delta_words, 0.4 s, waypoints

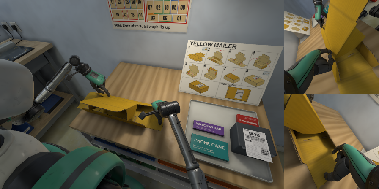R 25 597 384, 0 100 -1, -24 1 97, 49, tips 14 4 123, 15 92 124, 6 43 74, -10 40 66, -22 39 59. L -307 546 548, -13 99 4, -96 -14 24, 0, tips 33 -78 95, 31 -112 120, 5 -40 64, -10 -38 59, -22 -37 55. Base. Camera 1392, -7 73 68, 100 9 0

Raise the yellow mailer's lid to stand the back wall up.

R down 10 near 1 tipaway 0 close 1t498499501i500496500m500500500r500500500l500500500 L right 2 down 7 away 3 tipleft 2t500500500i498503502m500501500r500500500l500500500 B500500499
